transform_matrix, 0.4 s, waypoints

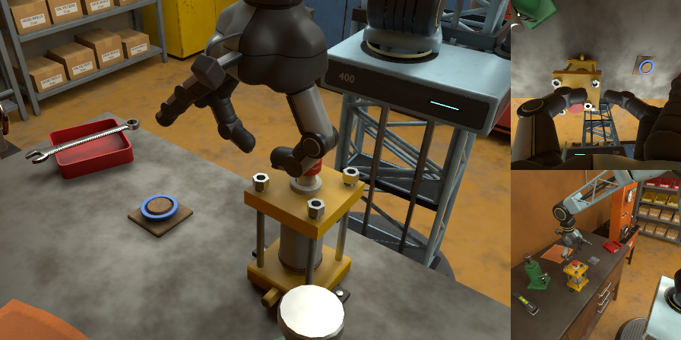R 655 81 1103, -1 -6 -100, -2 -100 6, 26, tips 0 -26 158, 30 125 157, 0 23 160, -30 124 157. Base. Camera 1010 342 1398, -65 -49 -58, -61 79 0
matrix: 1.000 -0.022 -0.008 0.655 -0.023 -0.998 -0.060 0.081 -0.007 0.061 -0.998 1.103; gripper: 0.026; thumb: 0.000 -0.026 0.158; index: 0.030 0.125 0.157; middle: 0.000 0.023 0.160; ring: -0.030 0.124 0.157
base: 0.000 0.000 0.000

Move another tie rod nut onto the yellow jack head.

matrix: 0.998 -0.070 -0.008 0.658 -0.070 -0.995 -0.065 0.080 -0.004 0.066 -0.998 1.062; index: 0.030 0.124 0.157; ring: -0.030 0.124 0.158
